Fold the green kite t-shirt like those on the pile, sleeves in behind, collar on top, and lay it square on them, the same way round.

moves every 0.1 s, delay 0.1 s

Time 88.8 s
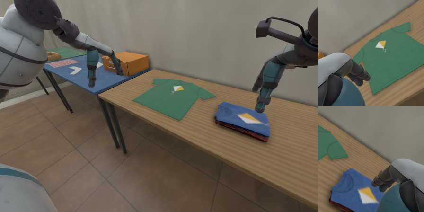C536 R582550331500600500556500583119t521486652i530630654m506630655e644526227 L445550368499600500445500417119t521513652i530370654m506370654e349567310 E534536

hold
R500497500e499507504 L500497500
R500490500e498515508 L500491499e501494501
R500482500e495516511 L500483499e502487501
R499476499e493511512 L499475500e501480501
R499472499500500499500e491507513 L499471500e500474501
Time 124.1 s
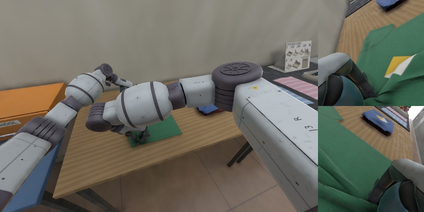C540 R473630340501600501593499537006t522542652i530568654m506570654e554545325 L444631430501600501411501455008t522458652i529431654m506430654e391591314 E508540

hold
Ri500502501
hold
Rm500500501
Rt500500501i499500500 Lt500499500i500501500m500501500
R500503500t501509498i500495498m500497499 Lt501491498i500506498m500504499
Rt502519494i500488495m500493497 Lt502481494i500513495m500507497
Rt503525490i500483493m501490496 Lt503475491i500517493m500509496
hold
Rt502523491 Lt502476491m501507497
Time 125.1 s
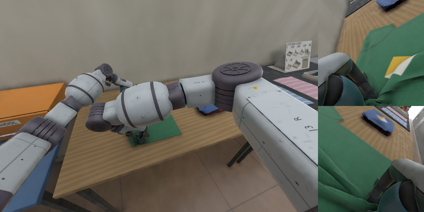C540 R473630340501600500593499537000t522547651i531565653m506564652e554545325 L444631430501600501411501455000t523454652i531434654m505434653e391591314 E508540

Ri497484493 Li498517493m501508497
Rm500494498 Lt502475490i497518493
Rt503524491i498483493
Lt502474490i498519492m501508496
Ri501482492m500494497
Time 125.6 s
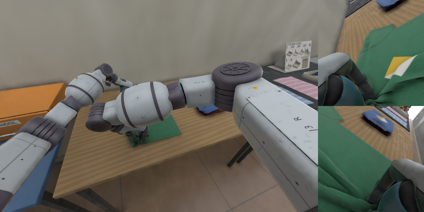C540 R473630340501600501593499537000t521547652i528566654m506564653e554545325 L444631430501600501411501455000t522455652i528434654m506435653e391591314 E508540

Rt504525490i501481492m500493497 Lm500508497
hold
Lt503473489i501519492
Rt503525490i494484493m501493497 Li501520492m501508496
R500499500 L500498501
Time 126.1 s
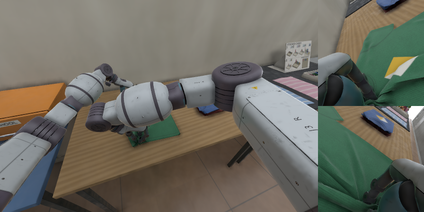C540 R473630340501600501593499537000t522548652i536562653m506563653e554545325 L444631430501600501411501455000t522455652i531434654m505436654e391591314 E508540

R501495500t503526490 L500494501499501500500t502472489
R501489500e500483500 L500487502m501509496
R502483499500499500500m500492497e501476500 L501481503
R503477499m500492496e501468499 L502476502500501500500
R504475499499499500500i493483493e501463498 L503475501
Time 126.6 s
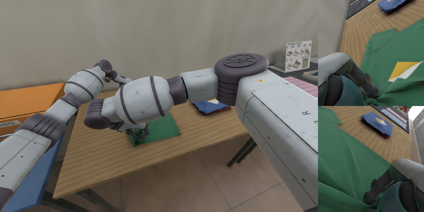C540 R474625339500600500593499537000t522548652i535563654m506563653e554539325 L444625431501600500410501456000t523455653i535436654m506436654e392588316 E508540

R504472501t503527489m501492496e501457497 L504471503500501501500t502471489
R505474501i496481491e501458495 L503473502e500487507
R506473502500499500500i502479491e503457493 L503474502
R508471504m501491496e507464493 L503469503m500510495
R510476501i495482492e511480495 L505477500
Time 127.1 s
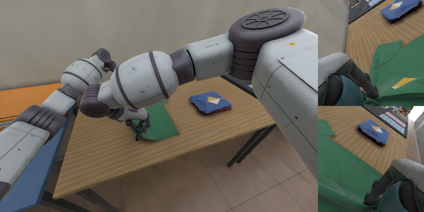C540 R477611340500600501592500539000t521547653i532563655m506563654e555518322 L445610432500600500410500457000t523455653i535436655m506436654e392581319 E508540

R511475504i498480491e513483495 L505475502
R511475505t505528489e510473492 L505475502i494519492
R511476504499499500500e507465489 L505476502
R509477503e507470490 L504478501t502471488
R508480502 L503480501i490515493
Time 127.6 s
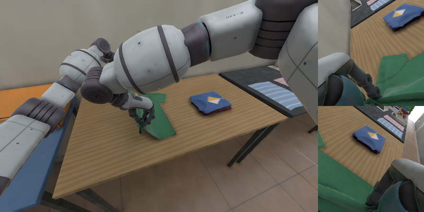C540 R482598341500600500592500540000t519547653i529564655m506563654e560504318 L448597433500600500410500457000t522454653i538439654m505437654e394575322 E508540

R506486502m501491496 L502487501
R505491503 L502491502i493518492
L501496501i500520491
R501498500t505529488
Lt507471489m502509496
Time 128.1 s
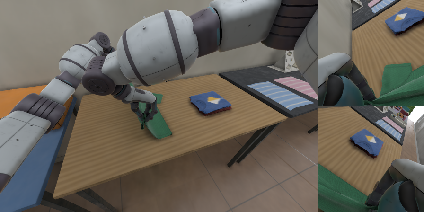C540 R484592342500600500592500540000t519547653i529564655m506563654e563499316 L449592433500600500410500457000t517454652i525436655m505437654e395572324 E508540

hold
L500500500
hold
hold
Li503521491
hold
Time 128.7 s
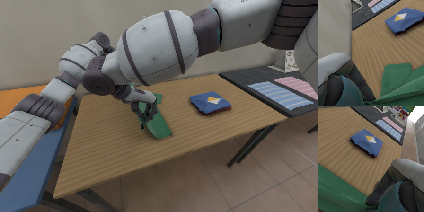C540 R485592342500600500592500540000t519547653i529564655m506563654e563499316 L449592433500600500410500457000t518454653i526436655m506437654e395572324 E508540

hold
hold
Lm500510495
hold
hold
hold
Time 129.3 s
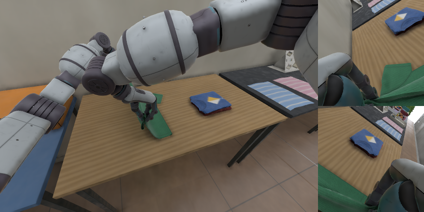C540 R485592342500600500592500540000t519547653i529564655m506563654e563499316 L449592433500600500410500457000t520454653i533437655m505438654e395572324 E508540

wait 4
R500495501 L501495500500500499500
R501490501 L501490500
R503484501501499499500 L502483499501499499500
R505479500 L502479498
R507474501501498498500 L500473496501498499500
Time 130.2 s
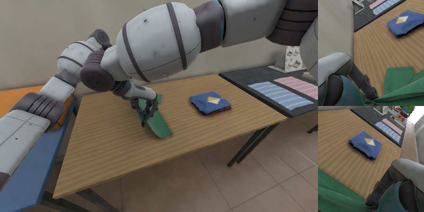C540 R486586343501600501591499540000t519547653i529564655m506563654e565495315 L450586433501600501410501456000t520454653i533437655m505438654e395570324 E508540

R510471502501497498500 L498470495501497498500
R511470502501495498500e511479488 L496469494501495497500
R512470502501494498500 L495470494501494497500
R512470503501494497500 L494470492501493498500
R514470504501493497500 L492470491501493498500
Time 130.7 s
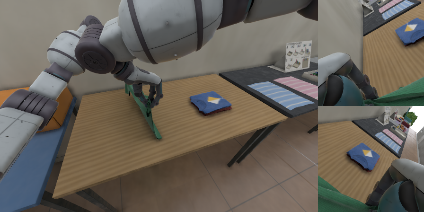C540 R491572344504600503588495547000t519547653i529564655m506563654e570487310 L448572430505600503414505449000t520454653i533437655m505438654e392567323 E508540

R514471503501492497500 L490471489501492497500e482493491
R514471504502492497500 L489472488501491497500
R514472504502491497500i500479491 L488471486502490497500
R515474505502491498500e520485484 L488474485502490498500
R515476506502490498500 L486476485502490498500
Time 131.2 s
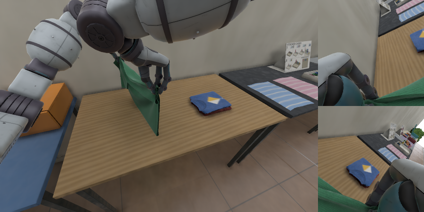C540 R499557346509599506580489560000t519547653i528563655m506562654e579479304 L443557424508599507424511436000t520454653i533437655m505438654e383565319 E508540

R515478507502489498500 L486479483501489498500
R514481508502489498500m501490495 L486481482501489498500t505471488
R513484509502489498500 L486483482502489498500
R513485510502488498500 L486485481502489498500
R512486510502488499500 L486486480501489498500
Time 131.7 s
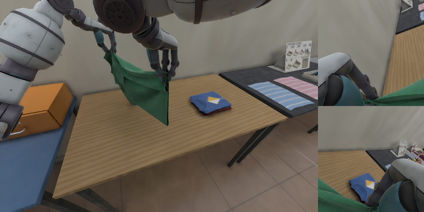C540 R506546350511599511566485574000t519547653i528563655m505562654e590474296 L436546415509599513438516423000t520454653i533437655m505438654e372564312 E508540

R512487510502489499500 L487487480501489499500
R511488511502489499500e521498488 L487487480501488499500
R510488512503488499500e521501489 L489489479502489499500
R509488512503488499500e523511494 L489489478502489499500
R508489512502488499500e525520499 L489490478501489499500
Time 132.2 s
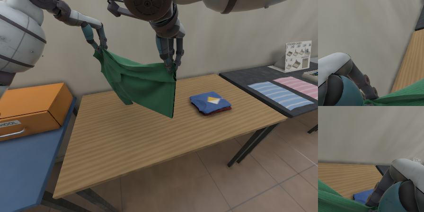C540 R512539357510598518546480586000t519547653i528563655m505562654e603476291 L428539403508598519458520412000t520454653i533437655m505438654e360564301 E508540

R508490513502489500500e523519499 L491489478501489499500
R507491513502489500500e522521500 L492490478501488500500
R506491513502488500500e521524501 L492491477501488500500
R505492514502488500500e519520499 L492491477501489499500
R505492514502489500500 L493492477501489499500
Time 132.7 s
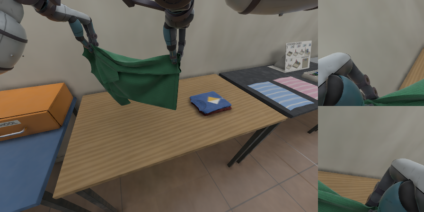C540 R515534364507597522529477593000t519547653i528563655m505562654e612485291 L424534393506597523476523406000t520453653i533437655m505438654e354562294 E508540

R503492512502490500500 L494493479501490500500
R502493510502491500500 L495493482501492501500
R502495508502493500500 L498495487501494500500
R501497506501495500500 L498497491500495500500
R500499504 L499499495
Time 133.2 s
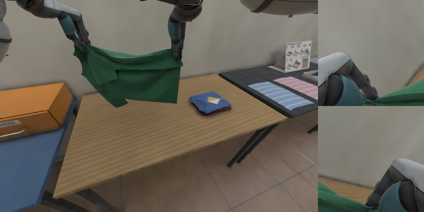C540 R516531369504597525514474596000t519547653i528563655m505562654e619489289 L421531384503597526491526404000t519453653i533437655m505438654e349559289 E508540

hold
L500500500
hold
hold
hold
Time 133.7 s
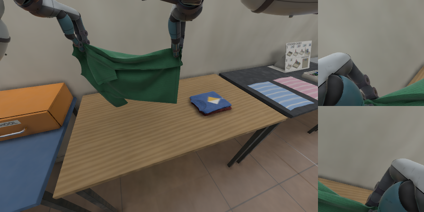C540 R516531370504597525513474596000t519547653i528563655m505562654e619490289 L421531383502597525492526404000t519453653i533437655m505438654e349559289 E508540

hold
hold
hold
hold
hold
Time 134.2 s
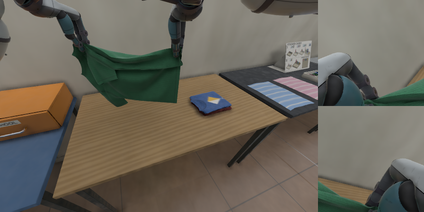C540 R516531370504597525513474596000t519547653i528563655m505562654e619490289 L421531383502597525492525404000t519453653i533437655m505438654e349559289 E508540

hold
hold
hold
hold
hold
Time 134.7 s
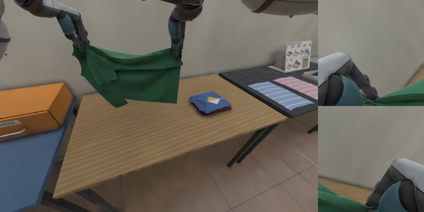C540 R516531370504597525513474596000t519547653i528563655m505562654e619490289 L421531383502597525492525404000t519453653i533437655m505438654e349559289 E508540

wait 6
B501498502
B501494504
B502490507
B504487509
B505484511
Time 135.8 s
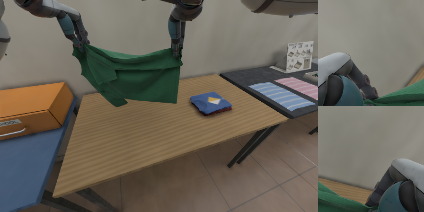C540 R516531370504597525513474596000t519547653i528563655m505562654e620490289 L421531383502597525492525404000t519453653i533437655m505438654e350559289 E508540

B506481513
B506478516
B507475518
B508472520
B509469522
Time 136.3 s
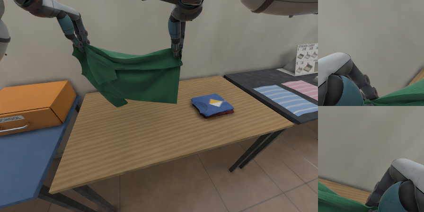C540 R516531370504597525513474596000t519547653i528563655m505562654e619490289 L421531383502597525492525404000t519453653i533437655m505438654e349559289 E508540

R501500500 B510467524
B510465525
B511464526
B511463527
B512462527
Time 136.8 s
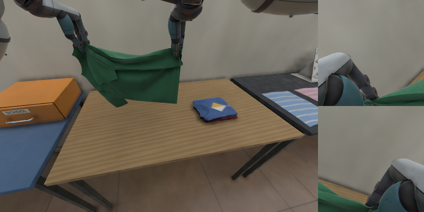C540 R516531370504597525513474596000t519547653i528563655m505562654e619490289 L421531383502597525492526404000t519453653i533437655m505438654e349559289 E508540

B512460528
B512460529
B512460529
B512460528
B512460528
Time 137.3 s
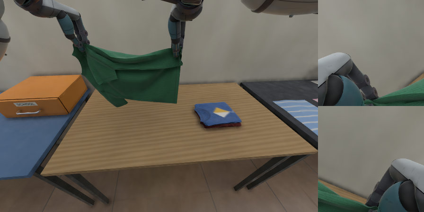C540 R516531370504597525513474596000t519547653i528563655m505562654e620490290 L421531383502597525492526404000t519453653i533437655m505438654e350559288 E508540

B511461528
B511462527
B511464526
B511465525
B510467524
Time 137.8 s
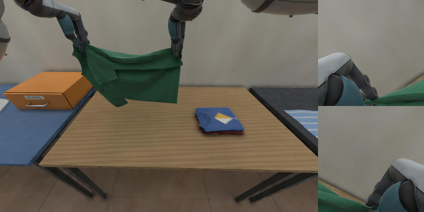C540 R516531370504597525513474596000t519547653i528564655m505562654e619490289 L421531383502597525492526404000t519453653i533437655m505438654e349559289 E508540

B509469522
B508472520
B507475518
B506478516
B505481514
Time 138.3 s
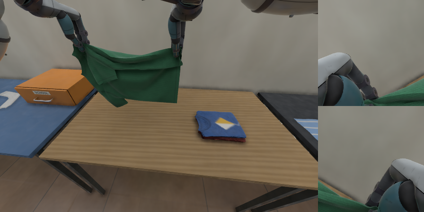C540 R516531370504597525513474596000t519547653i528564655m505562654e619490289 L421531383502597525492526404000t519453653i533437655m505438654e349559288 E508540

B505484512
B504487509
B503490506
B501494504
hold
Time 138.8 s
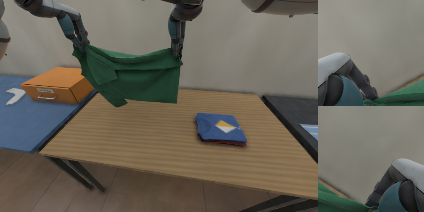C540 R516531370504597525513474596000t519547653i528564655m505562654e619490289 L421531383502597525492525404000t519453653i533437655m505438654e349559289 E508540

hold
hold
hold
hold
hold
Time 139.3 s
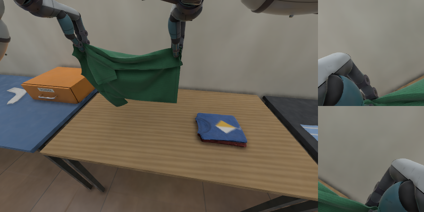C540 R516531370504597525513474596000t519547653i528564655m505562654e619490289 L421531383502597525492525404000t519453653i533437655m505438654e349559289 E508540

hold
hold
hold
hold
hold
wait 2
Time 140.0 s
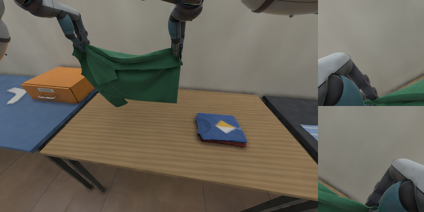C540 R516531370504597525513474596000t519547653i528564655m505562654e619490289 L421531383502597525492525404000t519453653i533437655m505438654e349559289 E508540

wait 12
R500503500 L500503500
R500507500 L500507500
R501512501 L500511500
R501515501 L500514501
R501518502 L500518502
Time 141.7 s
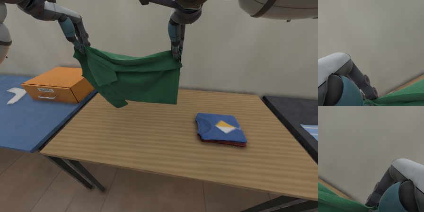C540 R516533370504597525513474596000t519547653i528564655m505562654e619491289 L421533383502597525492525404000t519453653i533437655m505438654e348560288 E508540

R501520504e502508503 L500521503
R501522505499499501500e502509503 L500522503499499500500
R501522505 L500522504
R502522505 L501521505
R501521506 L501522506
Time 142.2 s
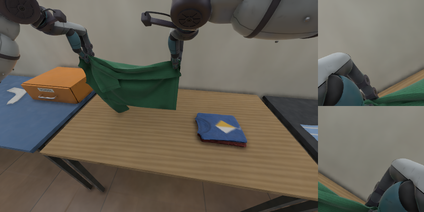C540 R517544372503597524512475596000t519547653i528564655m505562654e621496291 L421544384502597524493525403000t519453653i533437655m505438654e347563284 E508540

R501521507 L501521508
R501520509499500500500e498508505 L501520510499500500500
R502519513 L501518512
R502517515 L502517515
R502515516499500500500 L502515517
